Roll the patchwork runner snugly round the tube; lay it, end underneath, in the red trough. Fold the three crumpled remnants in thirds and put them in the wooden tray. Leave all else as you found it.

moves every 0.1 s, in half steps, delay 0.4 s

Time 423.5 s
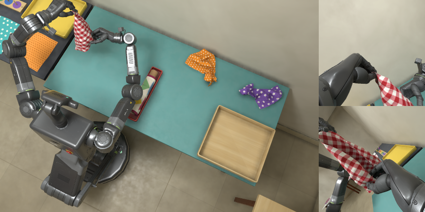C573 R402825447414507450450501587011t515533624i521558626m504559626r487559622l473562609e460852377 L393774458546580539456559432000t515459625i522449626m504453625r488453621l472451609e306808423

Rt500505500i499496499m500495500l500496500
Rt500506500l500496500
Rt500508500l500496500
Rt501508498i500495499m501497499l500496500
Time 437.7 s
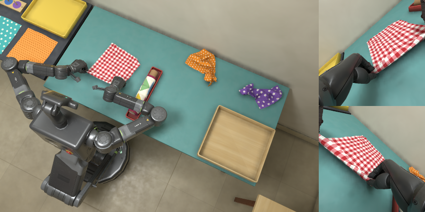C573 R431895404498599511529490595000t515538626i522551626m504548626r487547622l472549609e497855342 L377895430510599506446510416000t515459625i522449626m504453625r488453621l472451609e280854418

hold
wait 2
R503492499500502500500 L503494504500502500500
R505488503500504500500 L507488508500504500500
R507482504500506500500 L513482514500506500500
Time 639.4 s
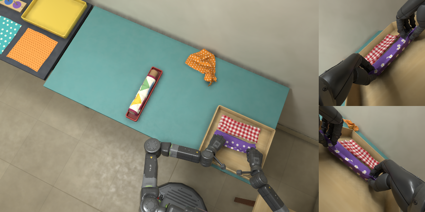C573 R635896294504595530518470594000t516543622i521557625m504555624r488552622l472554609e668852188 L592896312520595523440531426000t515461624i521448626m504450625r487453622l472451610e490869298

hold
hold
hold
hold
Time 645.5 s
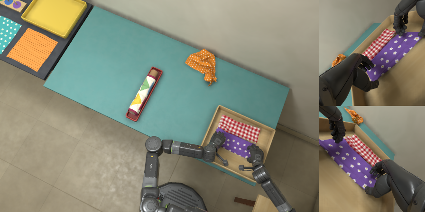C573 R635893294501599513519487597044t514517624i521576626m504577625r488576622l472578610e667846194 L589893311510599509438513423044t515482624i521424625m504424625r487423622l472421610e492863300

R488454510505500498500e498480512 L482454517505498496500
R486452513508500498500 L477452522506500497500e478474507
R484450517508500498500 L473450524507500495500e472472505
R486450517508500498500 L474450527507498495500
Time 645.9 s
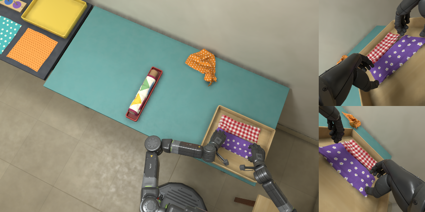C573 R634885294501599516520484597044t514517624i521576626m504577625r488576622l472578610e667844194 L588885313511599512439516422044t515482624i521424625m504424625r487423622l472421610e491860301

R486450517508500498500 L473452529507498495500
R487452516508498498500 L473452529507498495500
R486450517508498498500 L471450528507500495500
R487450516506500497500 L472450526506500497500
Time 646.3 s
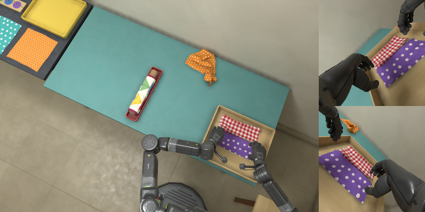C573 R632876297503598520520479596044t514517624i521576626m504577625r488576622l472578610e667840196 L585876317514598515440521423044t515482624i521424625m504424625r487423622l472421610e487855302

R485454515506500497500 L475454525506500497500
R489460512506500497500 L479460523506498497500
R490468510505500498500 L483468518
R492476507505500498500 L487478511504500497500
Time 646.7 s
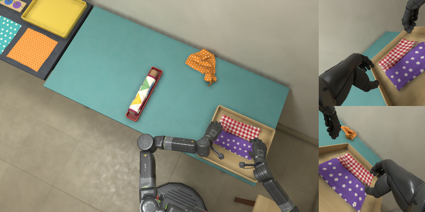C573 R630867301504597526519474595044t514517624i521576626m504577625r488576622l472578610e666838199 L580867323517596520442526423044t515482624i521424625m504424625r487423622l472421610e482852303

L493488505503500499500
hold
hold
hold
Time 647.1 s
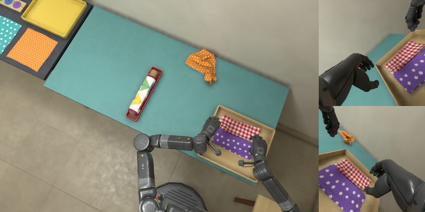C573 R628859304506595529519470594044t514517624i521576626m504577625r488576622l472578610e665835202 L576859328518595524443530424044t515482624i521424625m504424625r487423622l472421610e478849303

hold
hold
B504504500
B510512500
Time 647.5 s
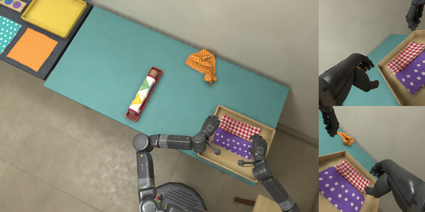C573 R627858305506595531519469593044t515517624i521576626m504577625r488576622l472578610e665835203 L575858329519595525443531424044t515482624i521424625m504424625r487423622l472421610e478848303

B518521499
B524529499
R494498506 B530536499
B535542499
B539546498
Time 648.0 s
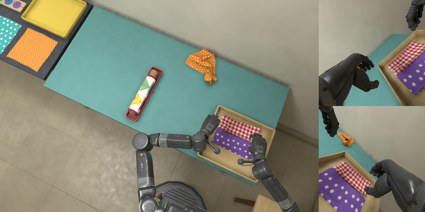C573 R626858307506595531519468593044t514517624i521576626m504577625r488576622l472578610e664835205 L574858332518595526442532425044t515482624i521424625m504424625r487423622l472421610e477848305

B541549498
B543550498
B543551498
B541549499
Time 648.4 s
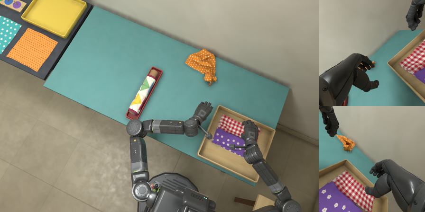C573 R617858327506595531519469593044t514517624i521576626m504577625r488576622l472578610e655835223 L565858352519595525442531425044t515482624i521424625m504424625r487423622l472421610e468848323

B539547499
B536542499
B531536499
B526530499
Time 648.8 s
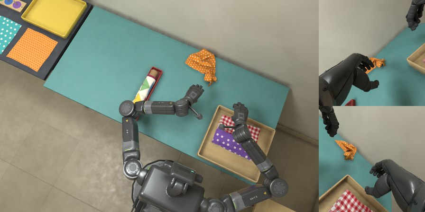C573 R605858353506595530520469593044t514517624i521576626m504577625r488576622l472578610e643835247 L553858378519595525442531425044t515482624i521424625m504424625r487423622l472421610e457848349

B519522499
B512514499
B505506500
hold
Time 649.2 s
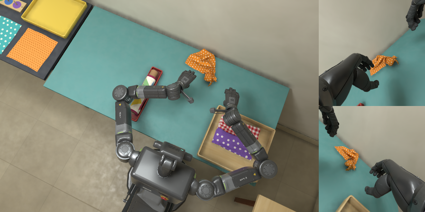C573 R596858374507595530520469593044t514517624i521576626m504577625r488576622l472578610e633835269 L544858399519595525442531425044t515482624i521424625m504424625r487423622l472421610e447848371

hold
hold
hold
hold
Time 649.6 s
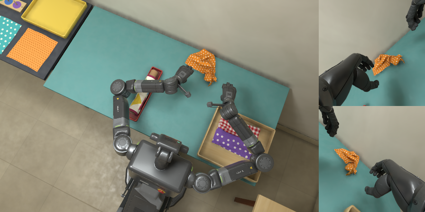C573 R593858379507595530520469593044t514517624i521576626m504577625r488576622l472578610e630835277 L541858405519595525442531425044t515482624i521424625m504424625r487423622l472421610e444848380

hold
hold
hold
L502502496504506502500
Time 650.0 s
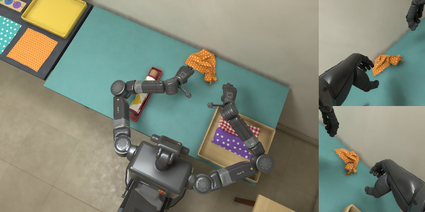C573 R594858379506595531520469593044t514517624i521576626m504577625r488576622l472578610e630835277 L542858404519595525442531425044t515482624i521424625m504424625r487423622l472421610e444848379

R498498499 L506506497508512502500i500501500r500501500l500501500
L510512494512518504500
L513514493513522505500m500501500
L515516492515526506500t500499500
